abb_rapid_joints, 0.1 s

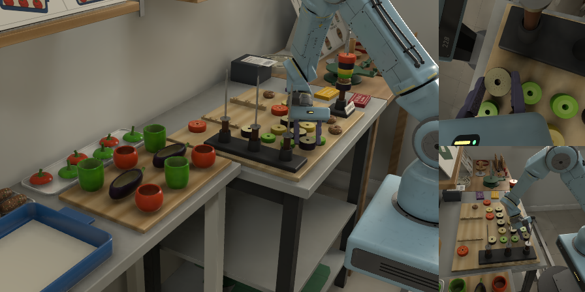R joints 8 39 -22 118 15 78 -17, 412 -76 47, -29 55 -78, 88 47 0, 44. Torso joints 466. Camera -20 1098 636, 45 -78 -45, -86 -51 2
MoveAbsJ [7.5,39.4,-21.7,117.9,14.9,78.1,-16.9], vmax, fine, tool0;
g_MoveTo 44.0;
Set_torso [465.8];

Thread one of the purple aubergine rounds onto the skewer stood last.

MoveAbsJ [6.9,34.2,-22.9,117.9,12.6,82.6,-13.3], vmax, fine, tool0;
g_MoveTo 39.1;
